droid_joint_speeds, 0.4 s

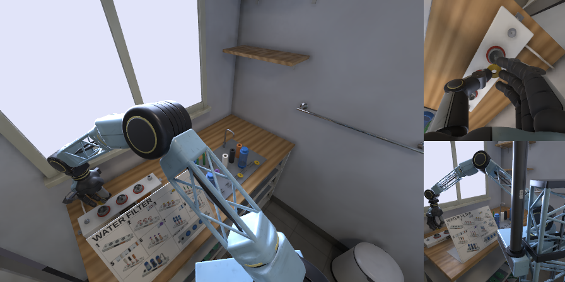R joints -43 47 24 79 -20 57 2, 482 677 940, 0 2 -100, 36 93 2, 13, tips 0 -17 174, 30 12 176, 0 19 178, -30 14 176. Torso joints 476. Base. Camera 25 195 1637, 76 -8 -64, -10 -99 0

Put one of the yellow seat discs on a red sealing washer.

[-0.03, 0.04, -0.01, -0.03, -0.01, -0.01, 0.02, 1.00, 0.000, 0.000, 0.000, 0.000, 0.000, 0.000, 0.000, 0.000, 0.000, 0.000, 0.000, 0.000, 0.000, 0.000, 0.000, 0.000]
